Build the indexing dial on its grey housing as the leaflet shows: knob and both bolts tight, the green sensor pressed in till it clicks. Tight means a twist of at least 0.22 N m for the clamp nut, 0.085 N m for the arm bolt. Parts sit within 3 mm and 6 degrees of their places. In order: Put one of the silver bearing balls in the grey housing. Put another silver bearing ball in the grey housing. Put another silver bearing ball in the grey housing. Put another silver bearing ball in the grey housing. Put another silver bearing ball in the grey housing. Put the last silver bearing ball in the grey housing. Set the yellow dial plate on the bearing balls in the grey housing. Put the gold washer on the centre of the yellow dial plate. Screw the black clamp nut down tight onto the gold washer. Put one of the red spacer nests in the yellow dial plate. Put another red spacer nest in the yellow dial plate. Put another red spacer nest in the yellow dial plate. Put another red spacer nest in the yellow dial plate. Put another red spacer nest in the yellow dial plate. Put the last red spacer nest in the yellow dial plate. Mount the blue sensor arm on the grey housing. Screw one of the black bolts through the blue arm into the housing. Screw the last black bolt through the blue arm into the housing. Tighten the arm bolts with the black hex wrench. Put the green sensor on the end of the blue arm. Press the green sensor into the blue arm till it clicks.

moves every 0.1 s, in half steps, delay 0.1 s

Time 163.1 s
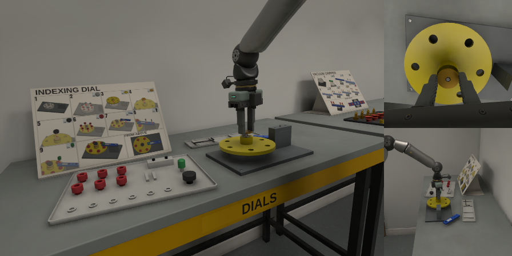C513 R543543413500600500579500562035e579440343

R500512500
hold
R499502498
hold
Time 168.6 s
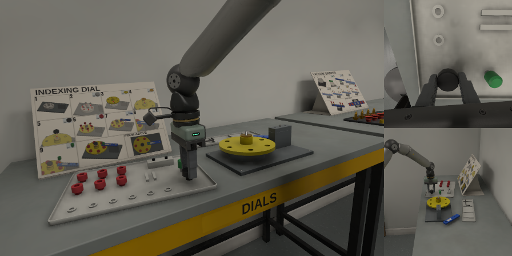C513 R498556375500600500459500591034e564448336

R538428529500470500500
R554424543499458498500
R566432554498448499500
R574442560498440501500
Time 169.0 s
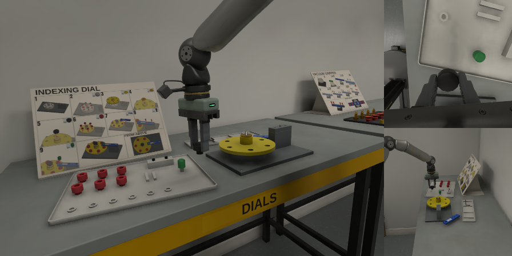C513 R509540384500600500433500575034e575441339

R582458566500436500500
R585472569500432500500
R585488571500430500500
R587496570502430499500
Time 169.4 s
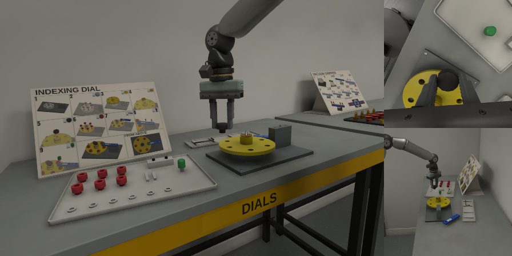C513 R527534399500600500405500533034e588436345

R581504564502436499500
R569506557500444500500
R549512540500458500500
R530516525500474500500
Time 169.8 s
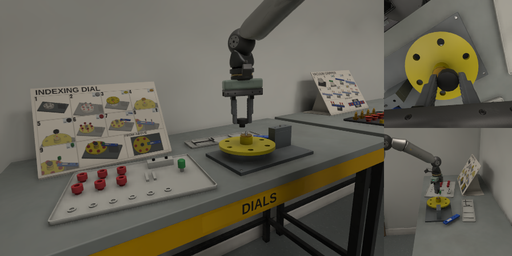C513 R542535412500600500400500491034e594436350

R514510511
hold
R500500500502500499500
hold
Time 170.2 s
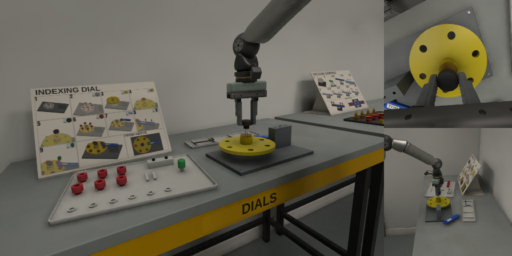C513 R543537413500600500401500486034e595436351

hold
R500510500
R500518500498498501500
R500522500
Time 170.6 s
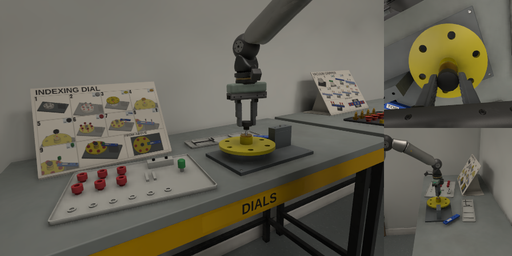C513 R543539413500600500401500486034e594437352

R500520500
hold
hold
R500504500500546500500
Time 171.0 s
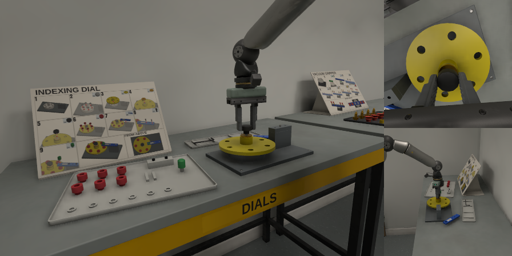C513 R543541413500600500401500486034e594437353

R500504500500590500500
R500504500500606500500
R500504500500608500500
R500504500500608500500
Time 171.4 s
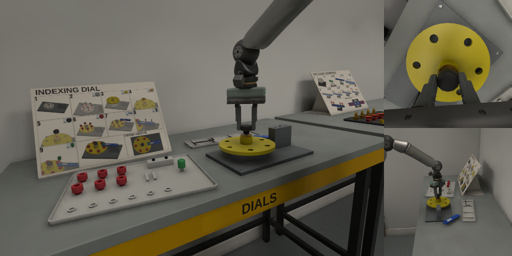C513 R543541413500600500417500556034e590437350

R500504500500608500500
R500504500500608500500
R500504500500608500500
R498504501500608500500
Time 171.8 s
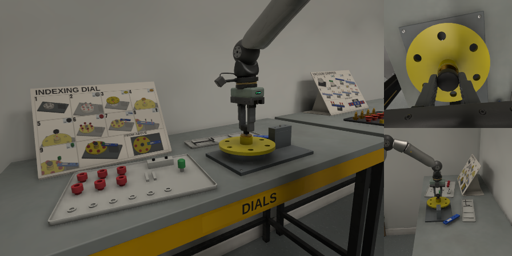C513 R543541413500600500473500596034e587438347

R498504501500608500500
R498504501500608500500
R498504501500608500500
R498504501500608500500
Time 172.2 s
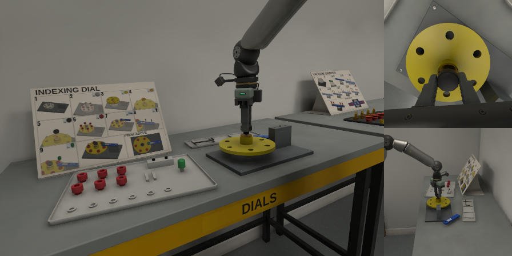C513 R543541413500600500560500580034e581439343

R498504501500608500500
R499504502500608500500e467512480
R501504502500608500500
R501504502500608500500
